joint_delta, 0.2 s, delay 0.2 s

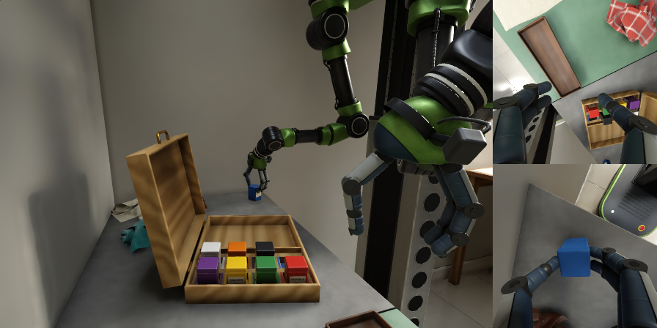R joints 3 -28 116 -40 -65 -115, 330 -307 57, 5 -7 -100, -53 84 -9, 39, tips 0 -29 145, 12 28 146, -12 28 146. L joints 53 8 117 48 -109 121, 396 489 255, 8 -5 -100, 86 -49 9, 69, tips 0 43 145, 12 -42 146, -12 -43 146. Torso joints 728. Base. Camera 639 715 399, -25 -94 -22, -97 26 0

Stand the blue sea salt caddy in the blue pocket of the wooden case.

R495497538508470480485t500511497i500493498m500491498 L500500500500500500501t500500500m500499500 B500500500
